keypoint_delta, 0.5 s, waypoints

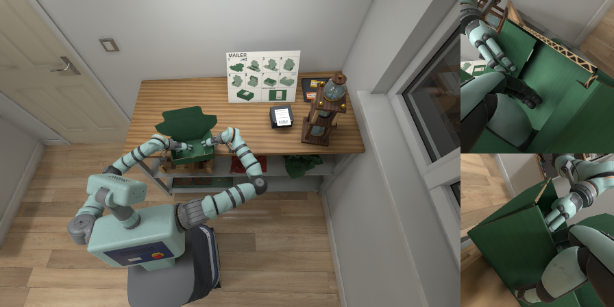R -204 1119 654, -26 91 33, -96 -22 -15, 46, tips 12 13 105, 18 71 105, 3 72 105. L -349 1137 633, 1 97 25, -99 4 -13, 41, tips 10 -16 103, 16 -68 105, 3 -70 105. Base. Camera 2001, -7 88 47, 100 8 0

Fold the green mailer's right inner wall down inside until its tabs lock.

R469507510548486509575522513t501508499i500491500m500493500 L499510502490500497505501499t503506502i502499500m500500501 B500500500
